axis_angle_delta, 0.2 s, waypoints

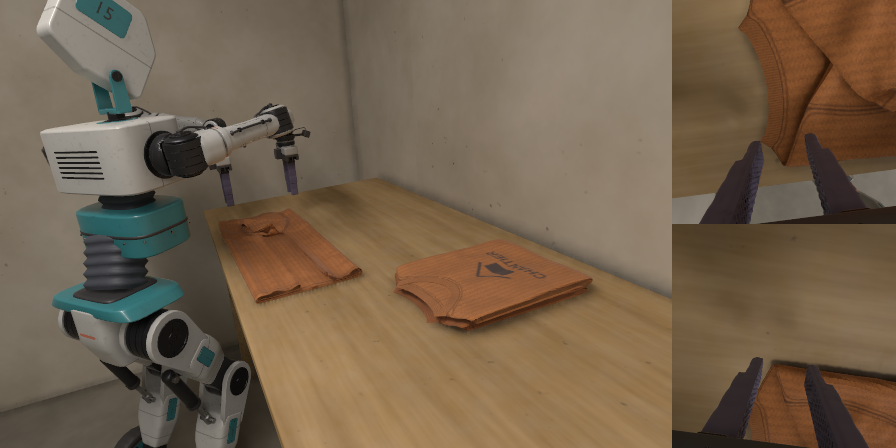R 611 -144 882, -1 -1 -100, -66 -75 1, 46. L 447 18 883, 0 0 -100, -67 -74 0, 46. Base. Camera -727 -1067 1284, 82 47 -32, 46 -88 -10

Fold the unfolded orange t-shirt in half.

right position: 0.0 0.0 0.1; rotation: 0.00 -0.01 1.00 0.3
left position: -0.1 0.0 0.0; rotation: 0.09 -1.00 0.01 0.2
base: -4.1 0.0 0.0
